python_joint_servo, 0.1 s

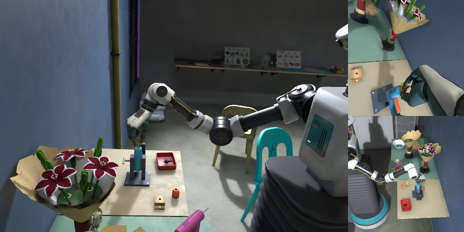R joints 53 17 75 38 -97 -34, 628 -295 197, -1 0 -100, 79 61 0, 4, tips 15 34 124, 16 63 126, 6 44 72, -10 40 64, -21 39 58. Torso joints 349. Base. Camera 602 582 697, -12 -91 -39, -99 10 7
arm.servo_j([0.919, 0.298, 1.305, 0.657, -1.687, -0.594])
arm.gripper.move(0.004)
arm.move_thumb(0.015, 0.034, 0.124)
arm.move_index(0.016, 0.063, 0.126)
arm.move_middle(0.006, 0.044, 0.072)
arm.move_ring(-0.010, 0.040, 0.064)
arm.move_little(-0.021, 0.039, 0.058)
torso.move(0.349)
base.move(0.000, 0.000, 0.000)

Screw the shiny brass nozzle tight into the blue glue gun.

arm.servo_j([0.816, 0.192, 1.474, 0.252, -1.617, -0.096])
arm.gripper.move(0.000)
arm.move_thumb(0.017, 0.049, 0.119)
arm.move_index(0.018, 0.044, 0.120)
arm.move_middle(0.006, 0.044, 0.069)
arm.move_ring(-0.010, 0.040, 0.061)
arm.move_little(-0.020, 0.040, 0.055)
